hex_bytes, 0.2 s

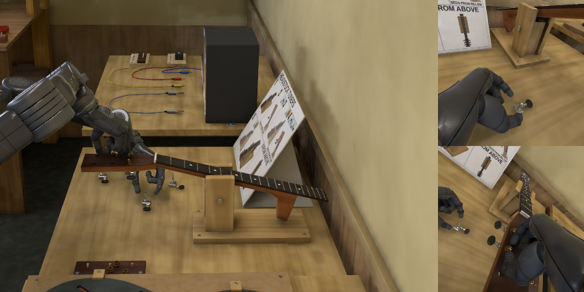R -243 671 1507, 0 100 -1, 100 0 -1, 6, tips 18 31 106, 18 61 108, 7 43 74, -10 40 66, -21 39 60. L -180 826 1642, -6 72 -69, -100 0 8, 21, tips 15 -22 124, 15 -72 126, 6 -44 74, -10 -41 66, -21 -39 59. Base. Camera 865, 1 39 92, 100 -2 0

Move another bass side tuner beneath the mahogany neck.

8047FE8067FE807280EEC8008008008008008008008008008008008008008008007DF803889800800800C90800800800800800800800800800800800800800800800800800800
